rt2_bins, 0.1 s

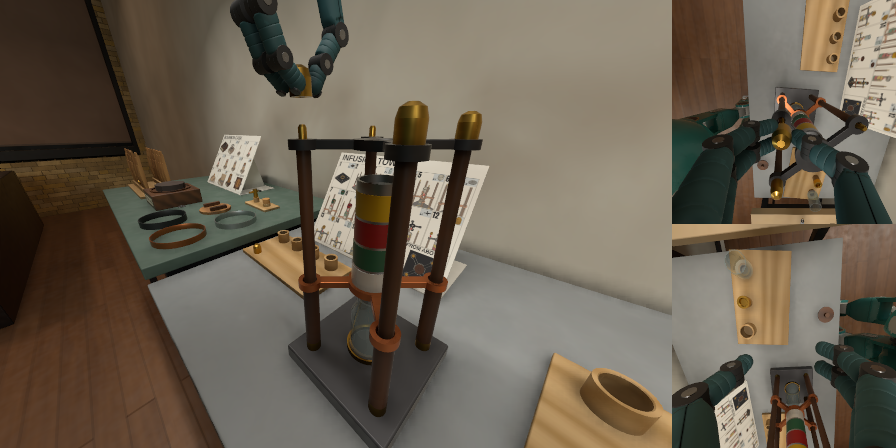R 399 -99 1065, 1 -1 -100, -100 4 -1, 68, tips 0 -43 145, 12 42 147, -12 42 146. L 337 259 1122, 1 2 -100, 100 -2 1, 13, tips 0 15 145, 12 -15 146, -12 -15 146. Base. Head 43 23. Camera 176 63 1076, 67 63 -39, 68 -73 0

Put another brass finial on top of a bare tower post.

0 128 128 128 128 128 128 117 128 128 128 128 128 128 128 128 128 128 128 127 128 128 128 255 128 128 128 128 128 128 128 128 128 128 128 128 128 128
